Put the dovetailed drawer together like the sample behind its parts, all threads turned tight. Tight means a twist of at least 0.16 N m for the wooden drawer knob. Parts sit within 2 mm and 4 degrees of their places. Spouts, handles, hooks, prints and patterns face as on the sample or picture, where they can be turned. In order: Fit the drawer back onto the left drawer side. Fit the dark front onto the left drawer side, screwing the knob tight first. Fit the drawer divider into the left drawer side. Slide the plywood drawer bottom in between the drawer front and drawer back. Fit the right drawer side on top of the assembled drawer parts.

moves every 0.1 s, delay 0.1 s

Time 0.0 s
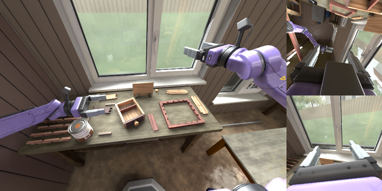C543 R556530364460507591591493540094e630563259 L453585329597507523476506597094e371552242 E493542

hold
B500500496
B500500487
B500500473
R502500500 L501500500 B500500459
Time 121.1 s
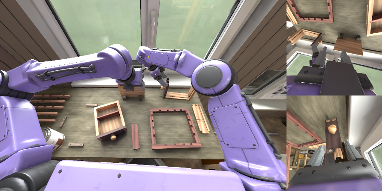C553 R535605361562578493511500599068e548542298 L493586327524590535403518519047e398550296 E503553

R518470500 L495544466477493505500e505510506
R528474499 L494544465476493506500e505510506
R530480498 L494544465476493506500e504512506
R524486499 L494544465476494506500e504513506
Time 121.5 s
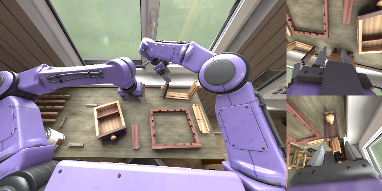C553 R540595361562578494510500599068e550536296 L492600316517598513402516507047e399553297 E503553

R515492499499499499500 L494544465476493506500e503515506
L494543465476493505500e504518506
L495542466477493505500e504519506
R501499500500500500500 L495541466477494505500e505522506
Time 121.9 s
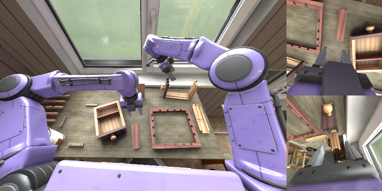C553 R545593361563578494509500600068e555533294 L489616304510598484401509495047e401559300 E503553

R500500500 L496538468478494505500e503522505
L496534471480495505500e505522505
L497526478485496504500
L498519485490497503500
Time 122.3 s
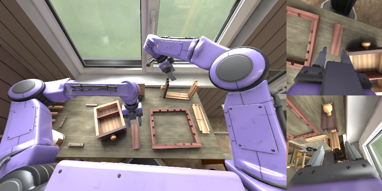C553 R545593361562578494509500600068e555533294 L488628294506593463401502488047e403566301 E503553

L498511491494498501500
hold
hold
L500500500
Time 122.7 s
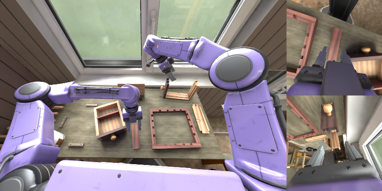C553 R545593361562578494509500600068e555533294 L488631292506591458401500486047e403568301 E503553

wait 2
L500504499
L500508497
L500515496
L501520495
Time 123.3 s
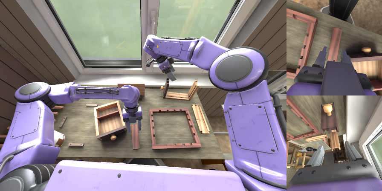C553 R545593361562578494509500600068e555533294 L488632292506591458401500486047e403569302 E503553

L501522495
L501521496
L500516497
L500511498
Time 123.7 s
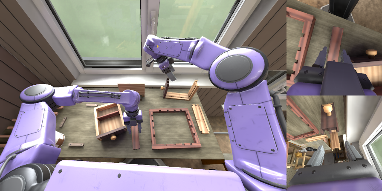C553 R545593361562578494509500600068e555533294 L488638290506591458401500486047e403572302 E503553

Le501505500
hold
hold
hold
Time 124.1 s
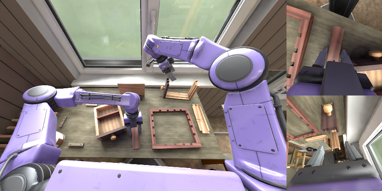C553 R545593361562578494509500600068e555533294 L488640290506591458401500486047e403573302 E503553

hold
L500500500500500500460
L500500500500500500460
L500500500500500500460
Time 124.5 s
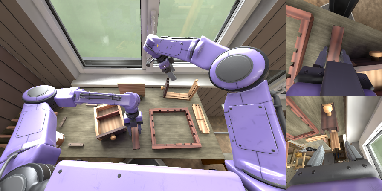C553 R545592361562578494509500600068e555533294 L488640290506591458401500486039e403573302 E503553

L500500500500500500490
L500500500500500500490
L500500500500500500490
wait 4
R501500498499501502489 L500496500
R501501495499501505500 L500491500
R502503490498502510500 L502483501499497501500
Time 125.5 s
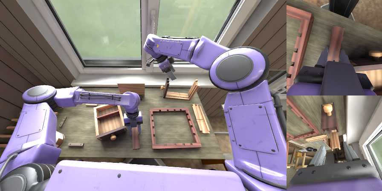C553 R546592360561579493510501599057e556532294 L488639290506591458401500486039e403572302 E503553

R502504485497503514500 L505478502498495501500
R503505480495504519500 L510476505496490502500
R503505477494505522500 L514478507494486502500e505493503
R503505476494505523500 L518481510492482502500
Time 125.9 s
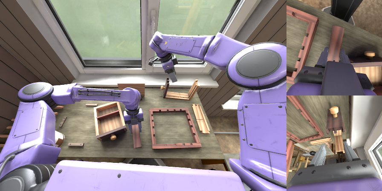C553 R546594356548587489512506599057e563531293 L490633291508590456402498479039e404569302 E503553

R502505475494505524500 L521484511491479502500
R502505475493505524500 L522487512490478502500
R502505475493505524500 L523487512490477502500
R503504476493506524500 L523487512490477502500
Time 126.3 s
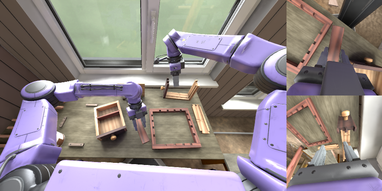C553 R547596347520596479515518597057e583531290 L497628295518584450411492455039e407568304 E503553

R502504476493506524500 L523487512491477503500
R502503476493506524500 L522487513491477503500e507498503
R502503475493505524500 L522487513491477503500e507501503
R503502476494505524500 L522487513490477502500e505499502
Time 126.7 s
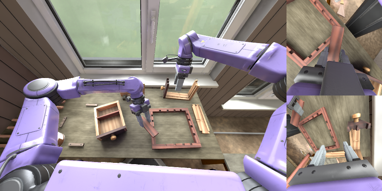C553 R548597339492595471515530594057e598536285 L504623299528580447426483435039e409566305 E503553

R502501476494505524500 L523487513490477502500e505497502
R503501476494505524500 L523487514490477502500e505497502
R503501476493505524500 L523487514490477502500
R503501476493505524500 L523487515491477502500
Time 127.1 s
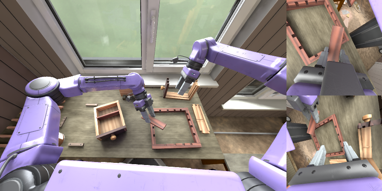C553 R548597332469589467511538592057e608542280 L511620303539575447443475422039e411566305 E503553

R503501477493505524500 L523487514491477502500
R503500479494505522500 L522487514491477503500
R503499481495504520500 L522487514490477503500
R502499485496503516500 L522487515490477502500
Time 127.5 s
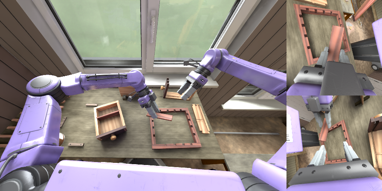C553 R549598325445575463505547588057e619550272 L518616307550571451465465413039e413564306 E503553

R501499489497502511500 L522487515490477502500
R501499494498502506500 L520488514491479502500e504495501
R500500497499501503500 L518489512492481502500
L514492510494485501500
